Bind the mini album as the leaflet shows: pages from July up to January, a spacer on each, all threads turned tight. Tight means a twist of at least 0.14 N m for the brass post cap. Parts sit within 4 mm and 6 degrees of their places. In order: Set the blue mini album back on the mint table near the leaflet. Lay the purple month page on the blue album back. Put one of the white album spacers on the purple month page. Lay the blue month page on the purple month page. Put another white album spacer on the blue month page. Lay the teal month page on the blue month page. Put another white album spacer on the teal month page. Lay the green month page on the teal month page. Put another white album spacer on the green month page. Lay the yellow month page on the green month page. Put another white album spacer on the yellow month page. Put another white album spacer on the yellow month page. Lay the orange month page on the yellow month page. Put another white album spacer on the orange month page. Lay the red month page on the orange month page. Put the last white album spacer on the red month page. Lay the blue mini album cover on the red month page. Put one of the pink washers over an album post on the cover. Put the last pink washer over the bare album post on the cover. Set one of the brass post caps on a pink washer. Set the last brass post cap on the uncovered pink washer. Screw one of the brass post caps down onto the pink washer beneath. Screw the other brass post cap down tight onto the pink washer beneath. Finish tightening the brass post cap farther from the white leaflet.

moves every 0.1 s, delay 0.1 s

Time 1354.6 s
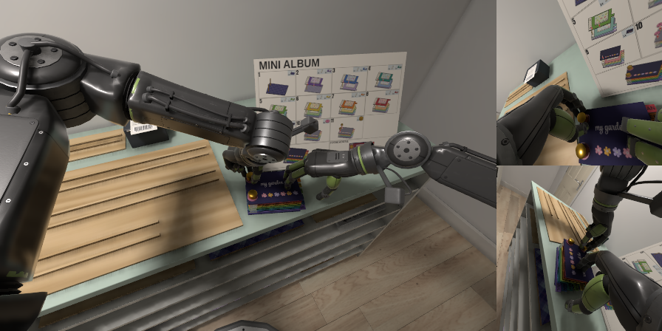C545 R531603334475596510408473528068t515506624i523588625m507589626r490540566l479539559e618562272 L497600343503600501540500408017t515471624i524438625m506440625r490460566l478461559e434529318 E506546

Rm499488502 L499499502501549499500t501484495i499506498m500505497l501500497e455502490
L499499502501551499500t500483494i499507497m500506497r500500497
Rm500489501 L500498502500551499500t500481493i498509497m500507496r500500497l501500498e460506487
Rm500489501 L500498502500546499500t500479492i498511496m500509496l501500498e469500487
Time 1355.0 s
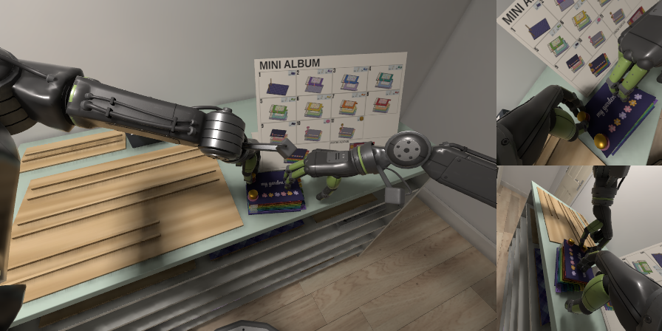C545 R531603334475596510408473528067t515506624i523588625m506588625r490540566l479539559e618562272 L497600343502600498467499406014t517468623i524438625m506440624r490460562l479461556e416529314 E506546

L500498502500539499500t500476491i498513496m500512495r500500497l500500498e483497491
L500498501500535499500t500474489i497515495m499513494l500500498
L500497501500533498500r500500497l500500498
L501497501500533498500t500476491i497514495l500499498
